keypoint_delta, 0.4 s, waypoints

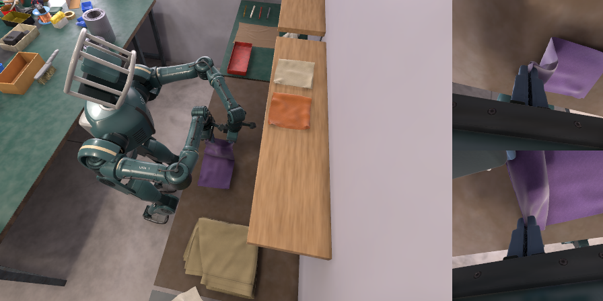R -67 1024 697, 21 98 1, -17 4 -98, 2. L 26 1014 687, -9 99 7, -17 5 -98, 2. Base. Camera 1929, 0 85 53, 100 0 0

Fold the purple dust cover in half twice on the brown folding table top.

R500499497500500507498501498 L500499499502501504501501495 B500500500
